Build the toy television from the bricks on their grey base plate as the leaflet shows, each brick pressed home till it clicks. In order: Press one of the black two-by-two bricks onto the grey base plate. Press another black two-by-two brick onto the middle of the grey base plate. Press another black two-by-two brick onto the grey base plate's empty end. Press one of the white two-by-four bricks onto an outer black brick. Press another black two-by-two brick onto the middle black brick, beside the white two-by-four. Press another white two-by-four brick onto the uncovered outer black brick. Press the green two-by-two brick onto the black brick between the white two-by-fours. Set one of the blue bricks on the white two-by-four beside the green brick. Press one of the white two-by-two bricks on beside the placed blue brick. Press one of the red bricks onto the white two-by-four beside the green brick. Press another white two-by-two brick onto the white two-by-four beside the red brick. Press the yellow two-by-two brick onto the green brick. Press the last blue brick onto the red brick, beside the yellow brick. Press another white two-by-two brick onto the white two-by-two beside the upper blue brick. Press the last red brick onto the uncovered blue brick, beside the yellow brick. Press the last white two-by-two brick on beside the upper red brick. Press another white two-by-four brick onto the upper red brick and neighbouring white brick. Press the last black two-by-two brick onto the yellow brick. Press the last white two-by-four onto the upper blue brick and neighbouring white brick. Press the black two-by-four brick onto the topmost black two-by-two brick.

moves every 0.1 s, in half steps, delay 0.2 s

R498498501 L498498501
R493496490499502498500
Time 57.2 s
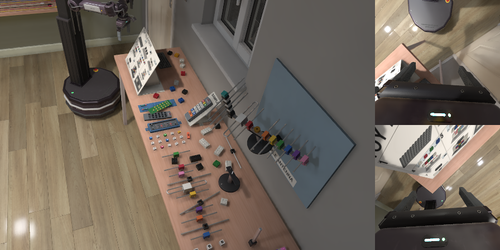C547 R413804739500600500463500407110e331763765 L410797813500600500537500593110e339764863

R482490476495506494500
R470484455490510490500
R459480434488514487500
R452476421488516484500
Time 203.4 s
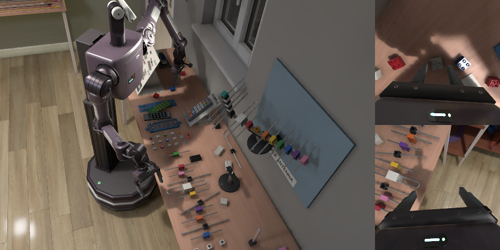C547 R485837455534588466429500429110e412815536 L510852688500600500459500409050e472720706

L497508501500472500500
L497518501500480500500
L498528499500490500500
L498530499
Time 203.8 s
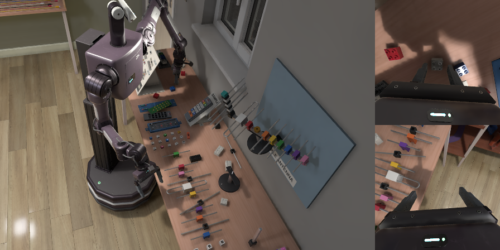C547 R485837455534588466429500429110e412815536 L510854689500600500482500402050e472721706

L498518499
L496504498501500498500
hold
L497498501500500500470
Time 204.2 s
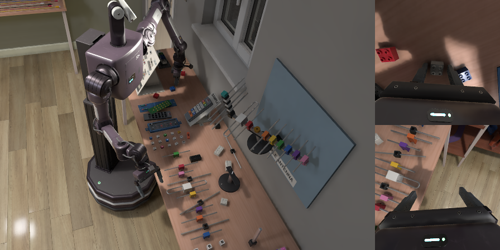C547 R485837455534588466429500429110e412815536 L511859688500600500485500401050e475725706

hold
hold
hold
hold
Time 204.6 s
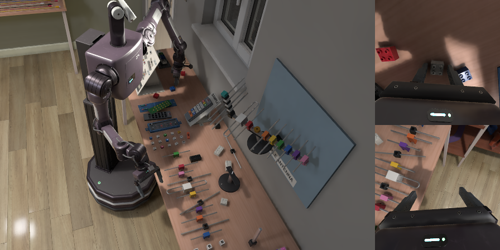C547 R485837455534588466429500429110e412815536 L510859689500600500485500401050e475725706

hold
hold
hold
hold
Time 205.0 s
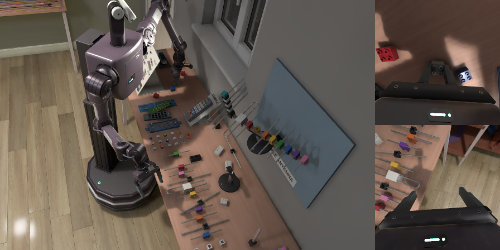C547 R485837455534588466429500429110e412815536 L510859689500600500485500401030e475725706

hold
L498480499
L498458499
L493440505
L489432512500502500500e455454495
L486442524500512500500e455460495
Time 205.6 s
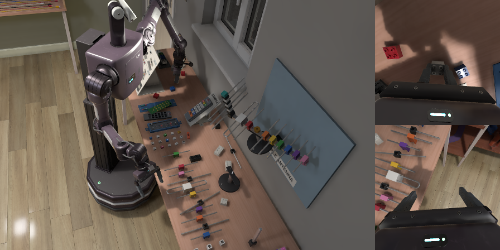C547 R485837455534588466429500429110e412815536 L510853689500600500485500401030e473722706

L481458533500522500500e469464491
L477472542500528500500
L474482547500532500500
L472486555500534500500
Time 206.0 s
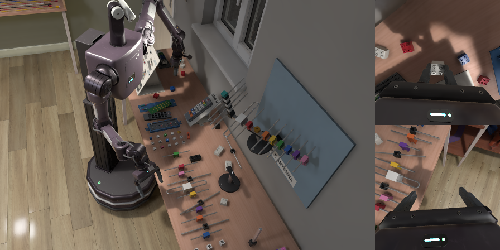C547 R484837455534588466429500429110e412814536 L507842695500600500473500404030e464712704

L469488558500536500500
L469488558500534500500
L469488558500534500500
L469490558500534500500
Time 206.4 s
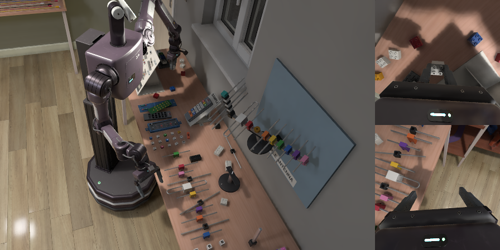C547 R485837455534588466429500429110e412815536 L501839708500600500449500414030e461706702

L470490559501534498500
L469490558501534498500e497492496
L469488558500534500500e499496497
L469488556500534500500
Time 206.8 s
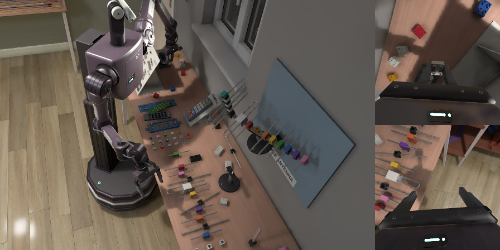C547 R485837455534588466429500429110e412815536 L494837721500600500428500431030e461702699

L469490556500534500500
L472498551500532500500
L477510542500528500500
L485520526500516500500
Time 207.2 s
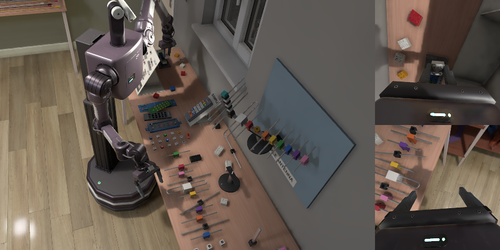C547 R485837455534588466429500429110e412815536 L488835734500600500412500452030e462701699

L493526510
L496518503503500499500
hold
L497498496500500500500
